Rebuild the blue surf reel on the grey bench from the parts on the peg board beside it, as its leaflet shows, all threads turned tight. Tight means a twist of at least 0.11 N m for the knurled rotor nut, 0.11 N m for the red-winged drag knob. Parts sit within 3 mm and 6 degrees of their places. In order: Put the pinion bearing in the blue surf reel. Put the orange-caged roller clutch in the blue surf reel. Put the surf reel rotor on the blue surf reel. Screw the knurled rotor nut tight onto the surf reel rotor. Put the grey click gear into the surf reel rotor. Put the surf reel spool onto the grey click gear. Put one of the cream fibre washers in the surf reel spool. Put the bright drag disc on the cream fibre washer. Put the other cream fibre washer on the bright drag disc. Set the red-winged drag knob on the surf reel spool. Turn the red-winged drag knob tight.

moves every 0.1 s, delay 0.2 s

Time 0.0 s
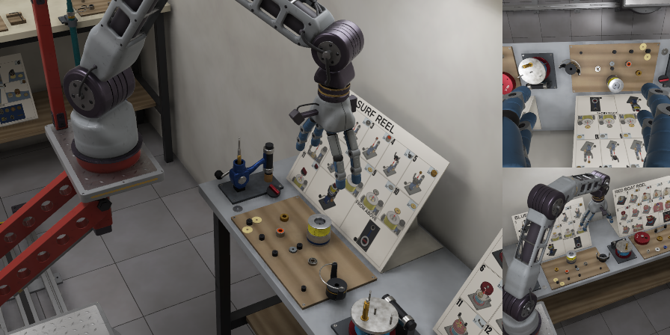C535 R541697534500600500453500588126t518426647i518574647m482574647r482426647e464606578

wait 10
B500505500
B500518500
B500535500
B500548500
B500553500
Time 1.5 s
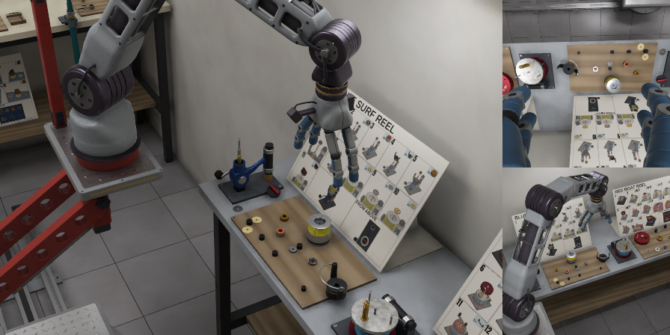C535 R539697539500600500453500588126t518426647i518574647m482574647r482426647e461606584

B500549501
B500537501
B500520500
hold
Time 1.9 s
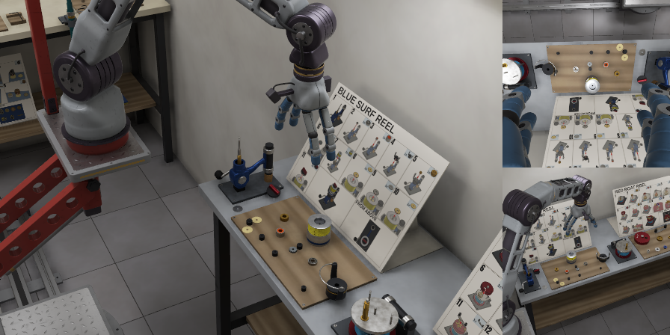C535 R529696557500600500453501588126t518426647i518574647m482574647r482426647e452606602

hold
hold
hold
hold
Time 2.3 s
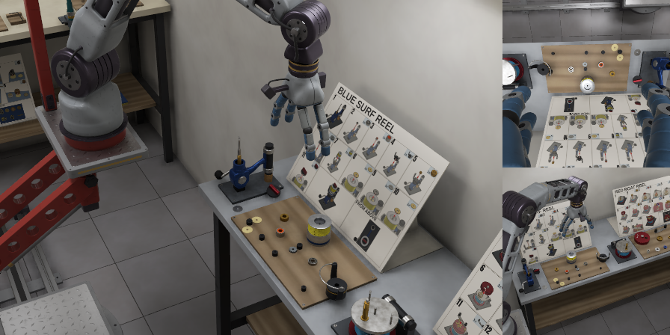C535 R529697558500600500453500588126t518426647i518574647m482574647r482426647e451606603

R501494499500503500500t500501500
R503490498500506500500t500504500i500496500m500496500r500504500
R505499496500509500500t500507500i500493500m500493500r500507500
R506514495500512500500t500509500i500490500m500490500r500510500
R506524494500513500500t500510500i500490500m500490500r500510500
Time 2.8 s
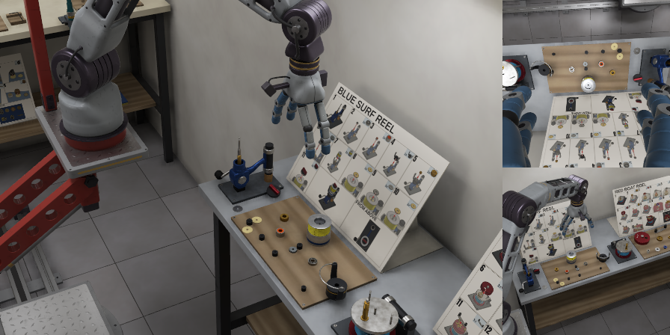C535 R530694557500600500458500591126t518429647i518571647m482571647r482429647e451606602

R506525495500513500500t500508500i500490500m500490500r500510500
R506524495500512500500t500507500i500489500m500489500r500511500
R506524495500512500500t500505500i500489500m500489500r500511500
R505524495500512500500t500506500i500489500m500489500r500511500
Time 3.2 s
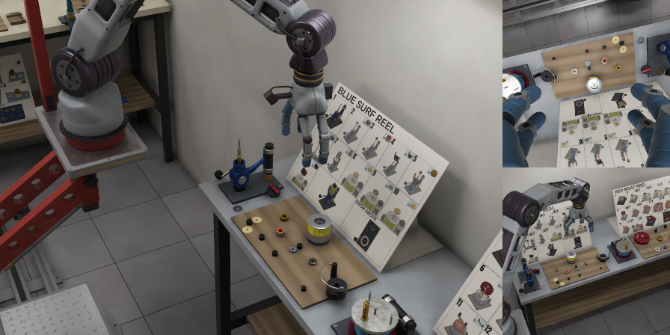C535 R532702555500600500473500596104t518440647i518560647m482560647r482440647e455609600

R505525495500512500500t500506499i500489497m500489497r500511497
R505524495500511500500t500507500i500489493m500489493r500511493
R505524495500511500500t500508500i500489489m500489489r500511489
R505524495500512500500t500509497i500490487m500490487r500510487
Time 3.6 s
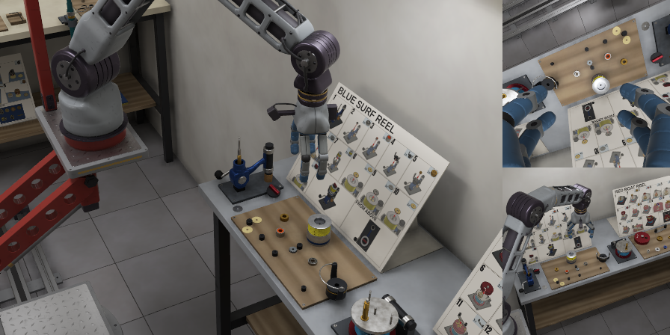C535 R534713553500600500491500600079t518449647i518544645m482544645r482456645e460614596

R505524494499512500500t500509493i500491490m500491490r500509490
R505524495499512500500t500509490i500491495m500491495r500509495
R505524495500512499500t500509487i500497498m500497498r500503498
R504524495500512500500t500509491i500496500m500496500r500504500
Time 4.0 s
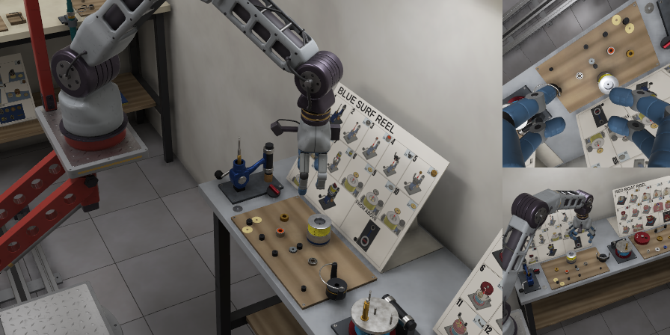C535 R536723551500600500508500600054t518460642i518530631m482530631r482470631e465619593

R504524495500512500500t500509495i500496500m500496500r500504500
R505524496500512500500t500507499
R505524495500512499500t500499502i500498499m500498499r500502499
R505524495500512500500t500501500i500491496m500491496r500509496
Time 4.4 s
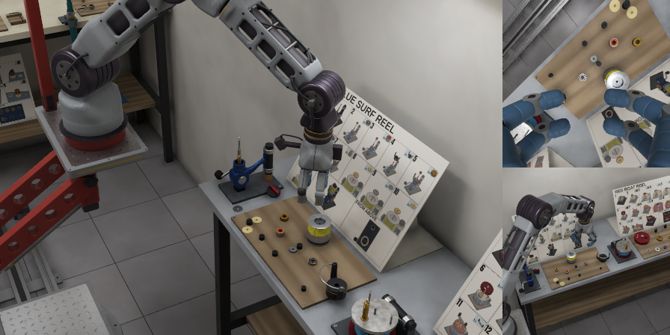C535 R538732549500600500524500597037t518472631i518525631m482525631r482475631e469624590

R504524495500511500500t500503499i500499500m500499500r500501500
R504525495500511500500i500502501m500502501r500498501
R504524495500512500500
R505524495500512500500
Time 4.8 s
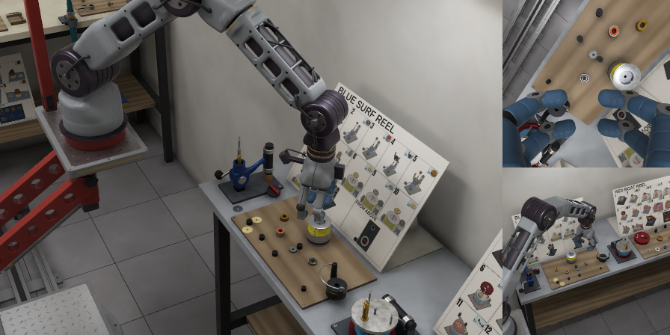C535 R540742547500600500540500592030t518475631i518521629m482521629r482479629e473630587

R504524495499512500500
R504524495499512500500
R504524496500512499500
R504524496500511499500
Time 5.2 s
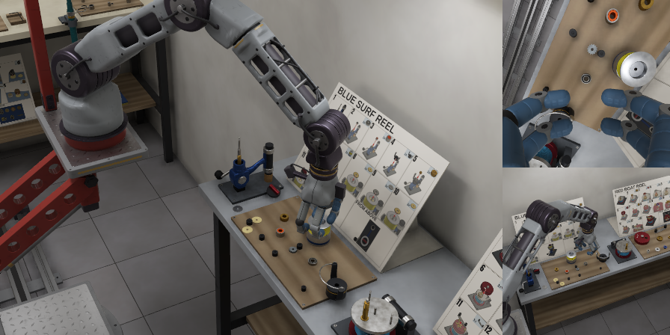C535 R542752545499600500555500584032t518476631i518524630m482524630r482476630e477636585

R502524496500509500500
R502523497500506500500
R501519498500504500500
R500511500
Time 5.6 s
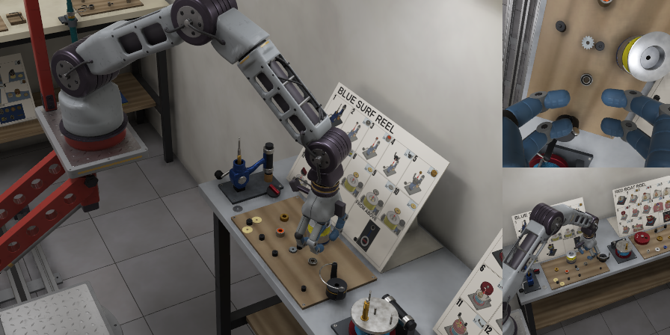C535 R543762543500600500566500575032t518476631i518524630m482524630r482476630e480643582

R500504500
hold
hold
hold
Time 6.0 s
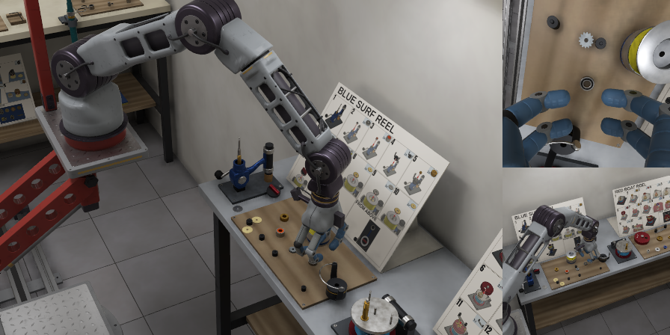C535 R543766543500600500568500573032t518476631i518524630m482524630r482476630e481645581

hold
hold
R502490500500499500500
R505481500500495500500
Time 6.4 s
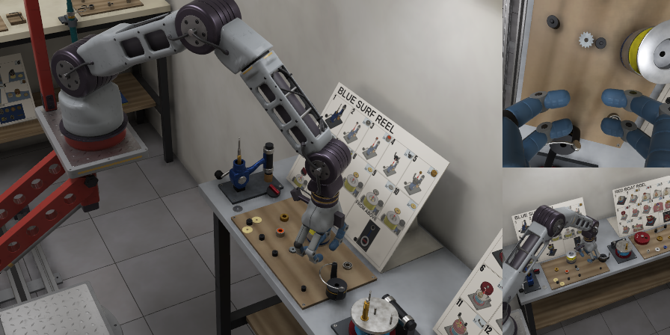C535 R543766543500600500568500573032t518476631i518524630m482524630r482476630e481645581

R517478500500484500500
R529485500500472500500
R538500500500464500500
R539513500500461500500
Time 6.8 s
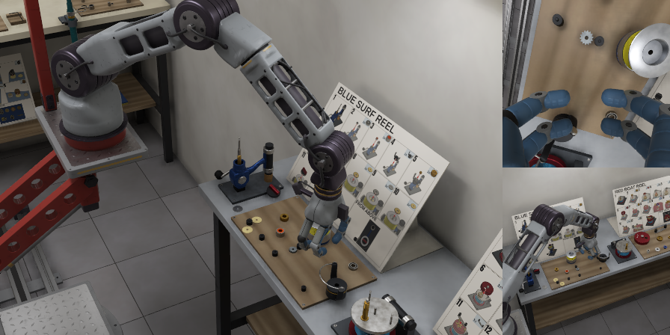C535 R548759543500600500557500582032t518476631i518524630m482524630r482476630e482645583

R533525500500466500500
R525527500500474499500
R514525499500485499500
R506519500500493499500
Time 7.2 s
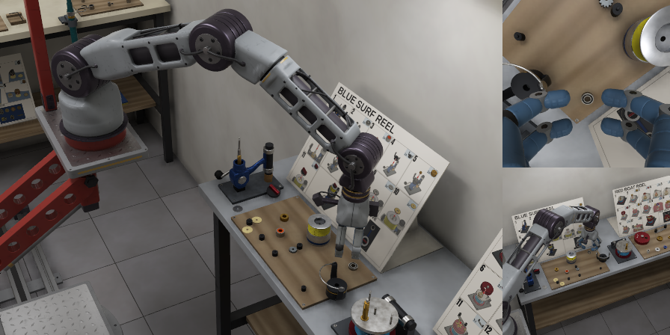C535 R562765542499600500511500599032t518476631i518524630m482524630r482476630e489661583

R501510500
hold
R501500500500500500500
hold
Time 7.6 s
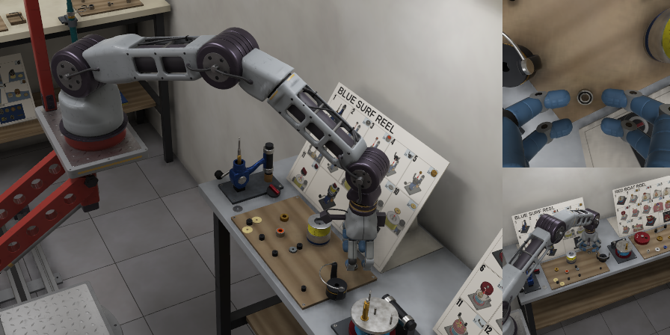C535 R564771542500600500501500600032t518476631i518524630m482524630r482476630e491665582

R500500500
R502502499
R507507499
R508512499
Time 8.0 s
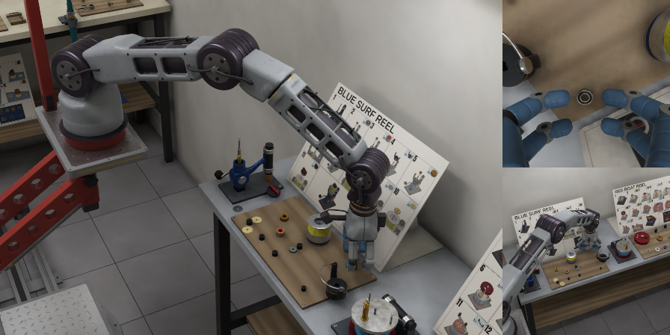C535 R565771542500600500501500600032t518476631i518524630m482524630r482476630e491666582

R504514500
R501510500
hold
R500501500
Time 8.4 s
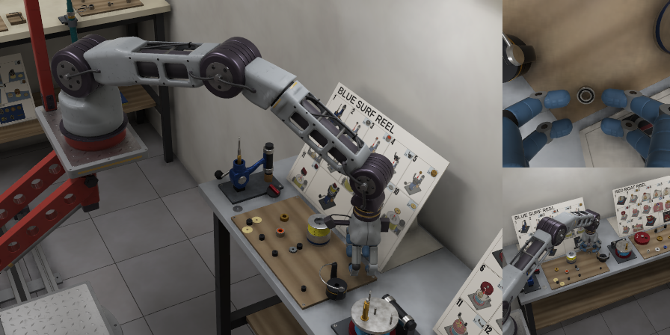C535 R567776542500600500501500600032t518476631i518524630m482524630r482476630e493672582

hold
hold
R500501500
R500502500
R500503500
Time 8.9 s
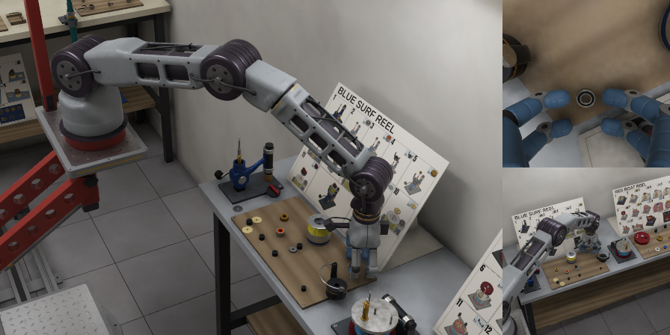C535 R567776542500600500501500600032t518476631i518524630m482524630r482476630e493672582

R500502500
R500502500
R500503500
R500503500
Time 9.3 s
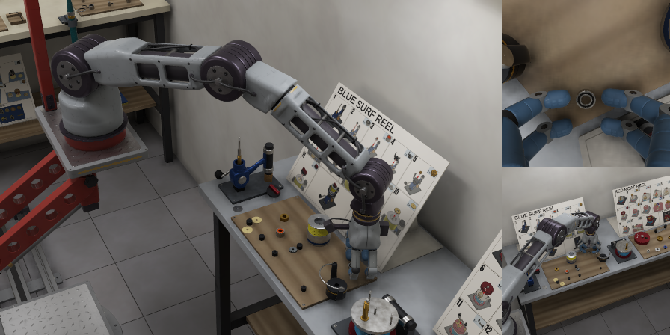C535 R567777542500600500501500600032t518476631i518524630m482524630r482476630e493672582

R500503500
R500500500
hold
hold
hold
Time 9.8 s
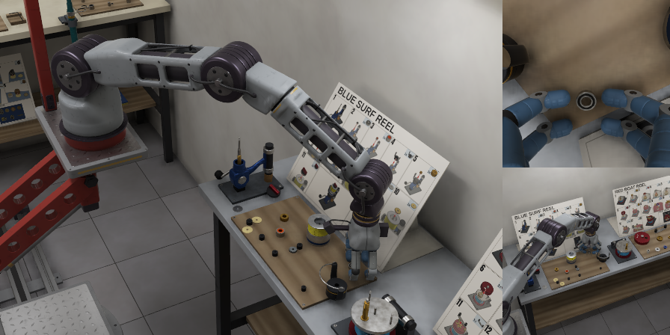C535 R567778542500600500501500600032t518476631i518524630m482524630r482476630e493673582

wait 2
R501500500t500501500i500499500m500499500r500501500
R501499500t500504500i500496500m500496500r500504500
Rt500505500i500495500m500495500r500505500
Ri500495500m500495500r500505500
Rt500503500i500495500m500495500r500505500
Ri500495500m500495500r500505500
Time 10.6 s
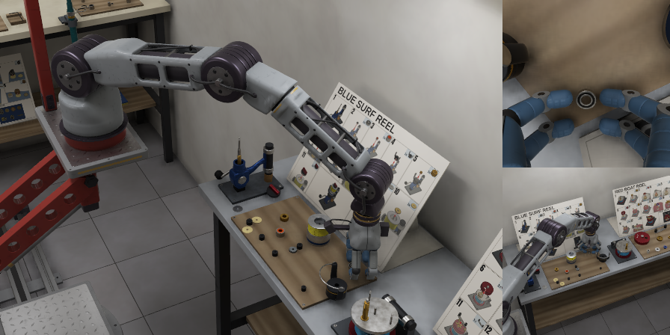C535 R567778542500600500501500600024t518480631i518520630m482520630r482480630e493673582

Rt500502500i500495500m500495500r500505500
Rt500503500i500495500m500495500r500505500
Rt500498500i500501500m500495500r500505500
Rm500495500r500505500
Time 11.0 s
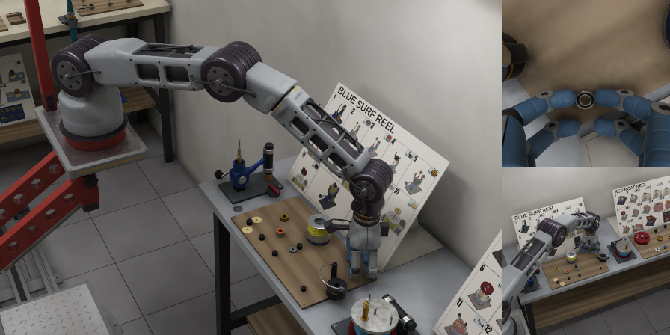C535 R567778542500600500501500600018t518482631i518516631m482515630r482485630e493673582

Rm500495500r500505500
Rm500495500r500505500
Rm500495500r500505500
Rt500504499i500497499m500499499r500501499
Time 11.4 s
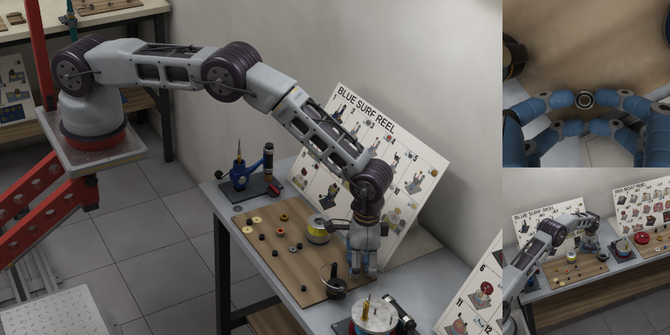C535 R567778542500600500501500600020t518480631i518517631m482509631r482491631e493673582

Rt500507498i500493497m500496497r500504497
Rt500505500i500497500m500497500r500503500
Ri500498499m500498499r500502499
Rt500504498i500495497m500495497r500505497
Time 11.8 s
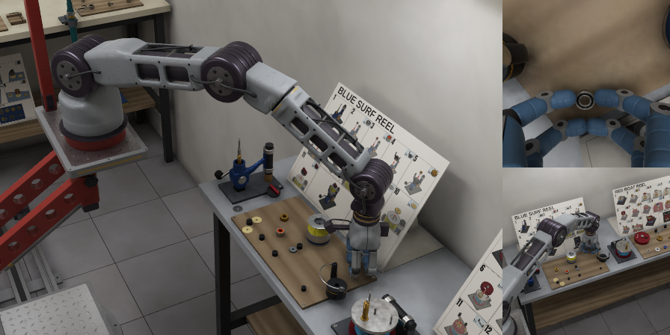C535 R567778542500600500501500600016t518484631i518516631m482506630r482494630e493673582

Rt500506496i500491495m500491494r500509494
hold
Rt500507497i500489495m500491495r500509495
Rt500505498i500492497m500493497r500507497
Rt500503499i500494498m500496499r500504499
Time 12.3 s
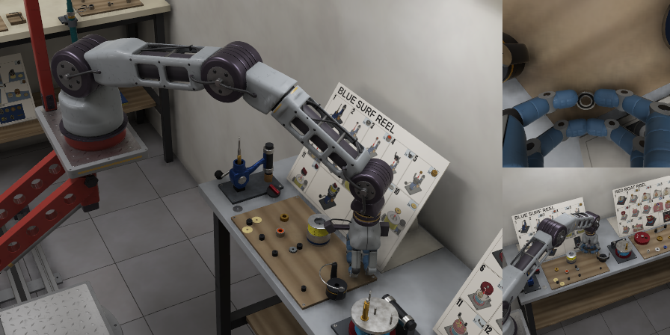C535 R567778542500600500501500600016t518484631i518516631m482506630r482494630e493673582

hold
R499494501
R498481502
R494467507
R486458516
R476459527
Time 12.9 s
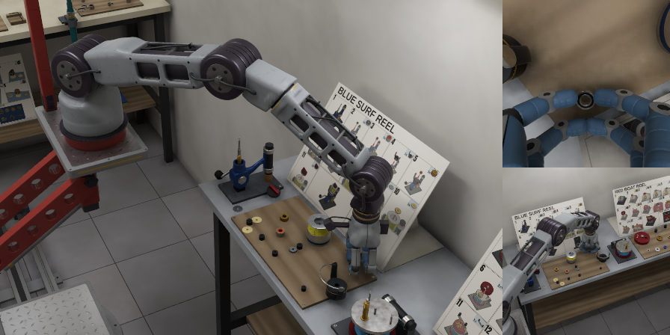C535 R567773542500600500501500600015t518484631i518515631m482506631r482494631e492666583

R468466536500499500500t500504498m500495497r500505497
R464474540i500495498
R462476541
R462477542500499501500i500494497r500506497
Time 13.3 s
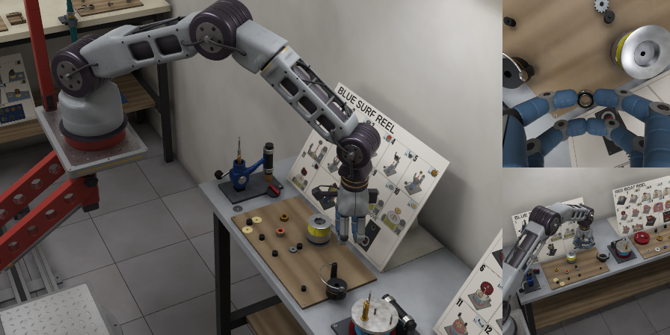C535 R556758554501600500500500600015t518484631i518515631m482506631r482494631e484642591

R462477542t500505497i500493496m500494496
R462478542t500506497i500492496m500493496r500507496
R462477542501499501500i500491495m500492495r500508495
R462477542t500507496i500490495m500491495r500509495
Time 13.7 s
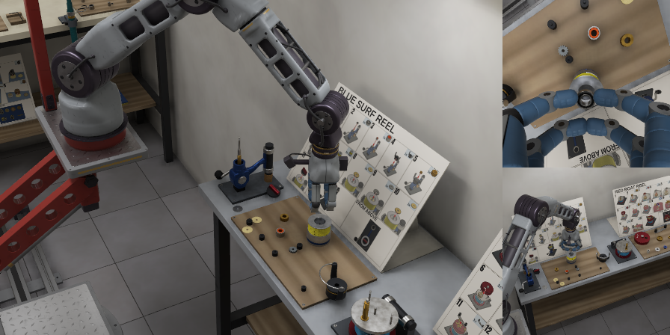C535 R543750569500600499499501600015t518484631i518516631m482506631r482494631e476627598

R462477542
R463478542500499500500
R462478542
R462477542
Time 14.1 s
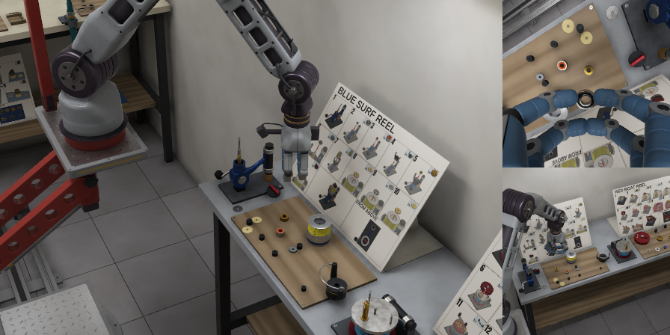C535 R526740589500600500498500600015t518484631i518516631m482506630r482494630e461609612

R462477541501499501500
R464481540
R466487538
R473497530500499501500
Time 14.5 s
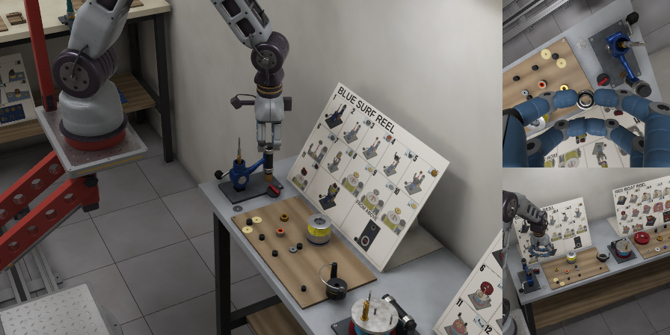C535 R510731606501600500496501600015t518484631i518516631m482506630r482494630e446599622

R485509517i500491496m500492496r500508496
R495514507t500506497i500492496m500493496r500507496
Rt500504498i500495498m500496498r500504498
R499502500
